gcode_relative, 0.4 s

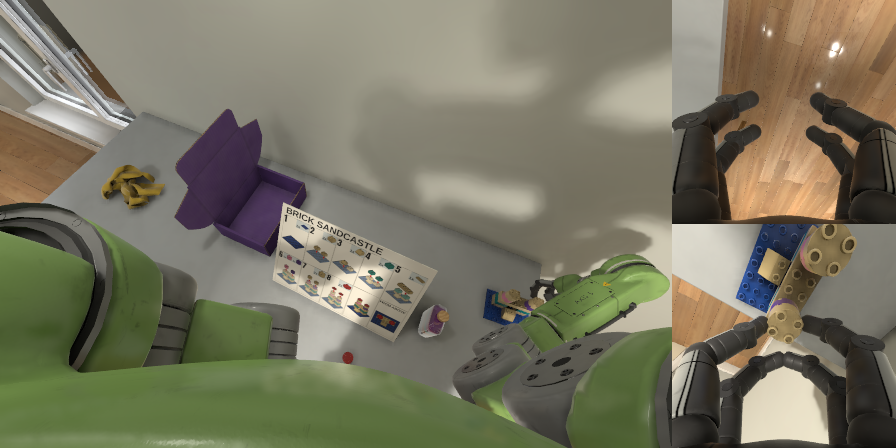R 344 -536 102, 1 0 -100, 95 33 1, 25, tips 19 -19 146, 18 22 146, -18 5 141, -18 -6 142. L 35 506 220, 0 0 -100, -100 0 0, 46, tips 18 31 147, 18 -31 147, -18 -31 147, -18 31 147. Base. Camera 91 13 882, 45 8 -89, 17 -98 0

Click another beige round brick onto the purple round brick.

T1 G91 G1 X0.9 Y-2.2 Z3.2 A-0.1 B-0.1 C0.0 S30.2
T1 M100 (thumb) 0.0 -12.3 2.8
T1 M100 (index) 0.0 15.8 5.1
T1 M100 (middle) 0.0 11.4 4.1
T1 M100 (ring) 0.0 -11.5 4.0
T2 G91 G1 X1.1 Y-1.3 Z0.6 A0.0 B0.0 C0.0 S45.9
